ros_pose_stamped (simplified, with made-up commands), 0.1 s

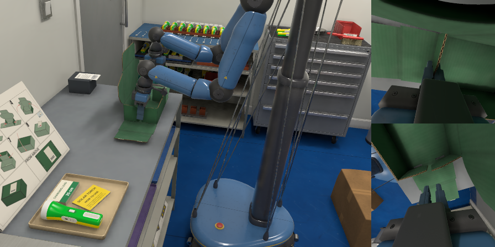R 525 -89 106, 1 1 -100, 100 -7 1, 16. L 502 185 35, 10 1 -99, 10 -99 0, 6. Base. Camera 59 1459 744, 16 -86 -48, -97 -22 7
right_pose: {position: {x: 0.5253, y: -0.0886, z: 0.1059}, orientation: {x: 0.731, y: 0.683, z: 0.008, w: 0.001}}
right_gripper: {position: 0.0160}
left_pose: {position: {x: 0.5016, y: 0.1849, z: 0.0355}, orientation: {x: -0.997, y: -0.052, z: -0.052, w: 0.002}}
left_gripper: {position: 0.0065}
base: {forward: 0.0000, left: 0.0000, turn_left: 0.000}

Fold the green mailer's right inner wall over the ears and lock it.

right_pose: {position: {x: 0.5276, y: -0.1145, z: 0.1046}, orientation: {x: 0.779, y: 0.627, z: 0.008, w: 0.002}}
left_pose: {position: {x: 0.5013, y: 0.1849, z: 0.0349}, orientation: {x: -0.997, y: -0.052, z: -0.051, w: 0.002}}
left_gripper: {position: 0.0003}
base: {forward: 0.0001, left: 0.0000, turn_left: 0.000}
